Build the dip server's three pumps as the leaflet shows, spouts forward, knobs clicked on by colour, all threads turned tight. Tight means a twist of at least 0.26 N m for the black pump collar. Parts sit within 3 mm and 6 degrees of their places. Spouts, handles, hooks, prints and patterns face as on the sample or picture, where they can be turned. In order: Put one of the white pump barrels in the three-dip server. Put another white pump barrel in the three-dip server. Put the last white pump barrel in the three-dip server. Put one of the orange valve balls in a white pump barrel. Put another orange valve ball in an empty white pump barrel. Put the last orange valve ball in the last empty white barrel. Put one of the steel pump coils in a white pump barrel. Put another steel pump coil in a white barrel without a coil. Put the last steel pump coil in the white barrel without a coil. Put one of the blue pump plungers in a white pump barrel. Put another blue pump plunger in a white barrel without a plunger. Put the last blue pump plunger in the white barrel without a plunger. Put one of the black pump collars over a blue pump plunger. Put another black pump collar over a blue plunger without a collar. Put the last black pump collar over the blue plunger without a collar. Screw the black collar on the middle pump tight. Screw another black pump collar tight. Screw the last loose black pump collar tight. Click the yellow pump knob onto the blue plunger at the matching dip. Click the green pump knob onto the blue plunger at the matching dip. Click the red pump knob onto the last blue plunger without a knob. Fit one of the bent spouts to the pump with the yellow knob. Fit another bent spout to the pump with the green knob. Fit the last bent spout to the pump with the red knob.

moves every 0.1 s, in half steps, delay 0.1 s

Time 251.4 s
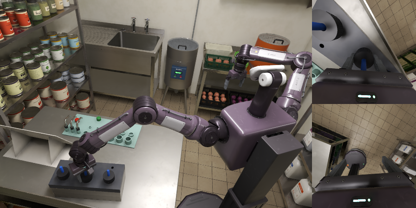C539 R644693540500600500595500531110e700617490 L427743393501600500419501442055e498633401

L501498502501538502500
L500498500501524502500
hold
hold
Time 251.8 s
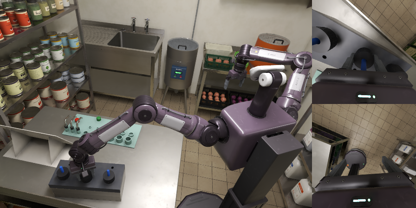C539 R644693540500600500595500531110e700617490 L427743393501600500406501465055e498634403

L501496502501510502500
L501496502501520502500
L501496502501514502500
hold
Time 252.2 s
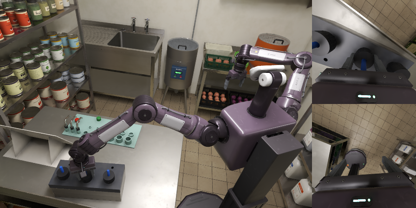C539 R644693539500600500595500531110e700617490 L427743393501600500404501473055e498634404

hold
L501496502501518502500
L501496502501536502500
L501498502501542502500
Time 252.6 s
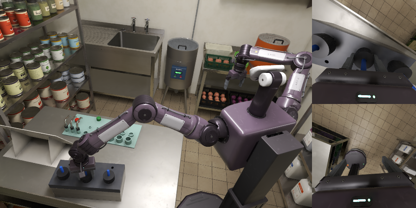C539 R644693540500600500595500531110e700617490 L427743393501600500402501481055e498634405

L501498502501540502500
L501498502501524502500
hold
hold
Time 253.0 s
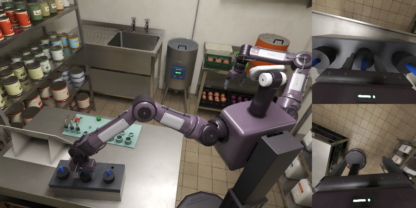C539 R644693540500600500595500531110e700617490 L426743393501600500400501508055e498635407

L501496502501518502500
L501498502501536502500
L501498502501542502500
L501498502501540502500
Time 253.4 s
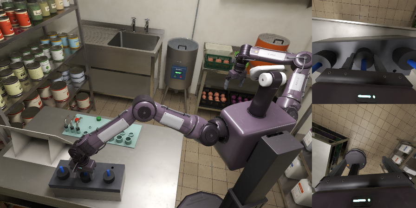C539 R644693540500600500595500531110e700617490 L426743393501600499402501522055e497636408

L503498501501524502500
hold
hold
L503498501502518499500
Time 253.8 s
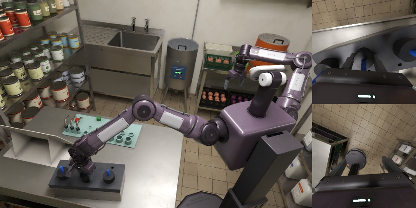C539 R644693540500600500595500531110e700617490 L426743393500600499409501540055e497637409

L503498501502536499500
L503498501501542502500
L503498501501540502500
L503498501502524499500
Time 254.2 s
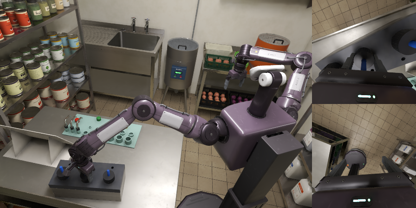C539 R644693540500600500595500531110e700617490 L426743393500600499420501559055e497638411

hold
hold
hold
L503498501502518499500
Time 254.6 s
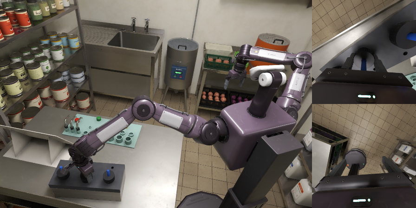C539 R644693540500600500595500531110e700617490 L426743393500600499427501568055e496638411

L503498501502536499500
L503498501500542500500
L503498501502540499500
L503498501502524499500
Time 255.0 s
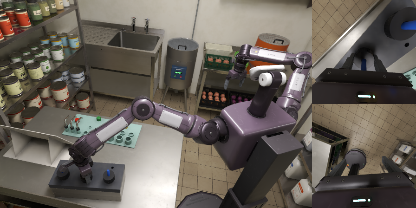C539 R644693540500600500595500531110e700617490 L426743393500600499449501586055e496640413

hold
hold
L503498501500518500500
L503498501500538500500
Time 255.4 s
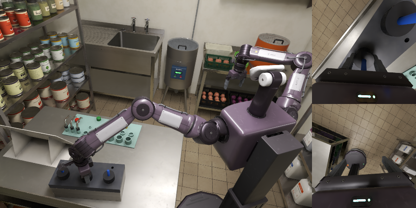C539 R644693540500600500595500531110e700617490 L426743393500600499454501589055e496640413

L503498501502544499500
L502498499502540499500
L502498499500526500500
L502498499
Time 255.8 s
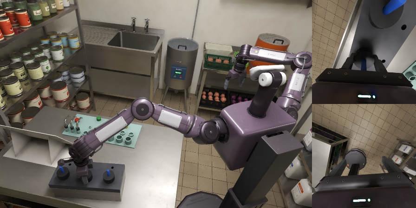C539 R644693540500600500595500531110e700617490 L426743393500600500481500598055e495642414

hold
hold
L502498499500516500500
L502498499500526500500
L502498499500522500500
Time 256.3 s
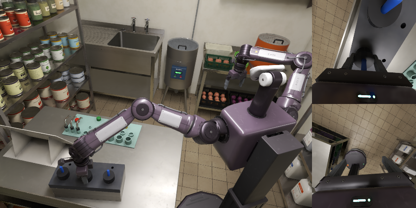C539 R644693540500600500595500531110e700617490 L426743393500600500484500599055e495643415

L504498501500514500500
hold
hold
L504498499500508500513
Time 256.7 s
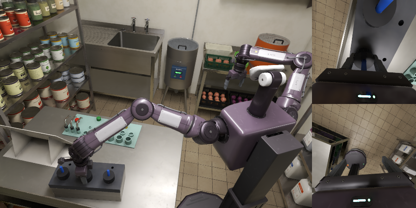C539 R644693540500600500595500531110e700617490 L426743393500600500491500600055e495643415

hold
hold
hold
hold
hold
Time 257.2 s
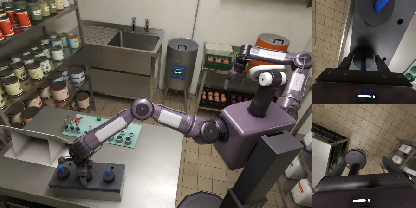C539 R644693540500600500595500531110e700617489 L426743393500600500493500600068e495643415

L504496499
L504486499
L504474499
L502454499
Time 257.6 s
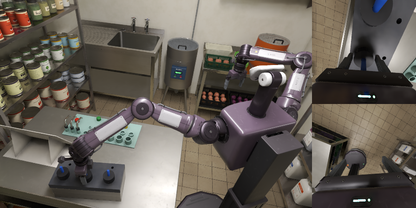C539 R644693540500600500595500531110e700617489 L426741393500600500494500600068e495643415

L501434497
L503422497
L504420499
L504432499
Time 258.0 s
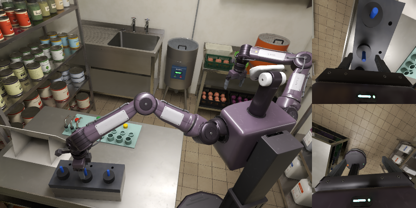C539 R644693540500600500595500531110e700617490 L426727393500600500494500600068e498636415

L504446499
L501462497
L501476497
hold
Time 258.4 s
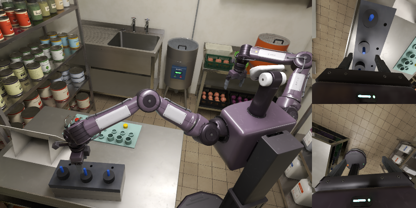C539 R644693540500600500595500531110e700617490 L426717393500600500494500600068e500630413

hold
hold
L504498499
B499500499
B493504493
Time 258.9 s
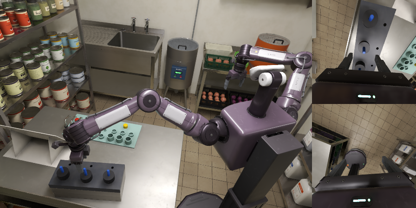C539 R644693540500600500595500531110e700617490 L426716393500600500494500600068e501630413

B481510482
B467517469
B457522459
B451526453
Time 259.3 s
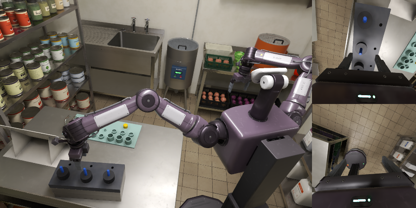C539 R651694528500600499597500525110e704617477 L424716397500600499501501600068e500630410

B450527452
B453525455
B461521461
B472515471
